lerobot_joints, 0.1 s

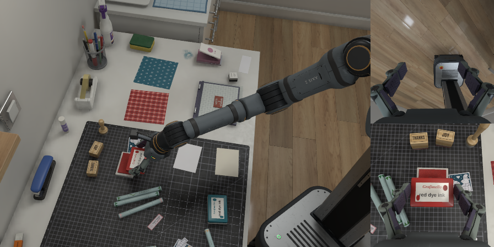R joints 20 29 67 5 -62 -140, 599 -527 64, 41 -41 -81, -71 -71 0, 91. L joints 21 0 78 0 -99 0, 532 216 39, 0 0 -100, 0 -100 0, 106. Torso joints 749. Camera 871 55 1192, -36 -44 -82, -81 59 4
{"right_j1.pos": 20.3, "right_j2.pos": 28.7, "right_j3.pos": 67.4, "right_j4.pos": 4.7, "right_j5.pos": -61.5, "right_j6.pos": -139.9, "right_grip.pos": 86, "left_j1.pos": 21.4, "left_j2.pos": 0.0, "left_j3.pos": 77.9, "left_j4.pos": -0.1, "left_j5.pos": -99.2, "left_j6.pos": 0.0, "left_grip.pos": 100, "t1.pos": 749.2}

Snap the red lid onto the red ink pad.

{"right_j1.pos": 20.7, "right_j2.pos": 28.5, "right_j3.pos": 66.6, "right_j4.pos": 4.6, "right_j5.pos": -61.2, "right_j6.pos": -140.1, "right_grip.pos": 77, "left_j1.pos": 21.4, "left_j2.pos": 0.0, "left_j3.pos": 77.9, "left_j4.pos": -0.1, "left_j5.pos": -99.2, "left_j6.pos": 0.0, "left_grip.pos": 100, "t1.pos": 749.2}
